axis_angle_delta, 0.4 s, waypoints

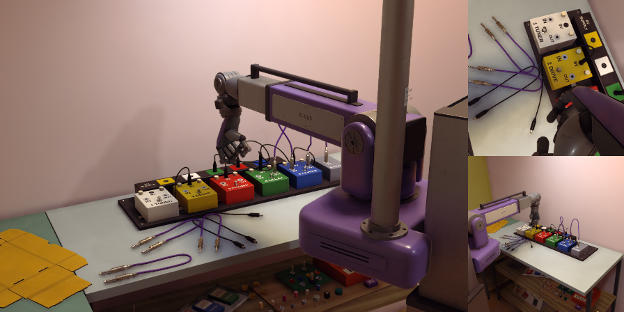R 559 -126 170, -71 -2 -70, 69 18 -70, 9, tips 17 28 104, 18 68 105, 7 37 87, -8 31 78, -19 33 71. Base. Camera -528 1167 797, 61 -71 -34, -76 -65 -2

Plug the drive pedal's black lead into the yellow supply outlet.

position: -0.6 0.0 -3.3; rotation: 0.14 -0.54 0.83 26.8; gripper: 0.9; thumb: 0.0 0.0 0.0; index: 0.0 0.0 0.0; middle: 0.0 0.0 0.0; ring: 0.0 0.0 -0.1; little: 0.0 0.0 0.0
base: 0.0 0.0 0.0
